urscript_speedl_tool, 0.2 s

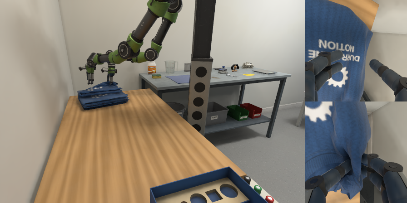R -374 384 1486, -26 93 26, -36 -35 87, 5, tips 0 -13 145, 12 9 147, -12 8 148. L -516 340 1385, -28 93 25, -48 -36 80, 45, tips 0 32 145, 12 -31 147, -12 -30 147. Base. Camera 1284, 0 35 94, 100 0 0

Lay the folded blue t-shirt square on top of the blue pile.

speedl(in_tool([0.000, 0.000, 0.000, 0.00, 0.00, 0.00]), a=5) # right
rq_move(255) # right
set_thumb([0.000, 0.000, 0.000]) # right
set_index([0.000, 0.000, 0.000]) # right
set_middle([0.000, 0.000, 0.000]) # right
speedl(in_tool([0.030, -0.046, -0.058, 0.17, -0.05, 0.01]), a=5) # left
rq_move(166) # left
set_thumb([0.000, 0.000, 0.000]) # left
set_index([0.000, 0.000, 0.000]) # left
set_middle([0.000, 0.000, 0.000]) # left
set_base([0.000, 0.000, 0.00])
